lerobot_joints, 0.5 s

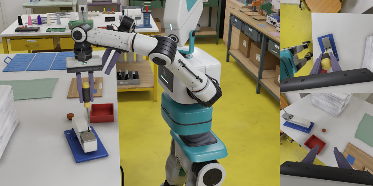R joints 106 64 -58 132 -80 99 53, 389 -216 201, 52 16 -84, 29 -96 0, 66. L joints 137 16 -128 62 -41 96 121, 522 160 225, 1 0 -100, 100 -3 1, 29. Torso joints 397. Base. Camera 646 1449 791, -23 -89 -39, -97 26 -1
{"right_j1.pos": 105.7, "right_j2.pos": 63.9, "right_j3.pos": -58.4, "right_j4.pos": 131.9, "right_j5.pos": -80.0, "right_j6.pos": 98.9, "right_j7.pos": 53.4, "right_grip.pos": 51, "left_j1.pos": 137.5, "left_j2.pos": 15.9, "left_j3.pos": -128.0, "left_j4.pos": 61.7, "left_j5.pos": -41.3, "left_j6.pos": 95.8, "left_j7.pos": 121.2, "left_grip.pos": 23, "t1.pos": 396.5, "forward.pos": 0.0, "left.pos": 0.0, "turn_left.pos": 0.0}

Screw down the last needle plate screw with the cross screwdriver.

{"right_j1.pos": 105.6, "right_j2.pos": 64.0, "right_j3.pos": -58.5, "right_j4.pos": 131.9, "right_j5.pos": -80.1, "right_j6.pos": 98.8, "right_j7.pos": 53.4, "right_grip.pos": 51, "left_j1.pos": 135.4, "left_j2.pos": 17.3, "left_j3.pos": -124.7, "left_j4.pos": 62.7, "left_j5.pos": -44.6, "left_j6.pos": 96.2, "left_j7.pos": 128.6, "left_grip.pos": 8, "t1.pos": 397.2, "forward.pos": 0.0, "left.pos": 0.0, "turn_left.pos": 0.0}
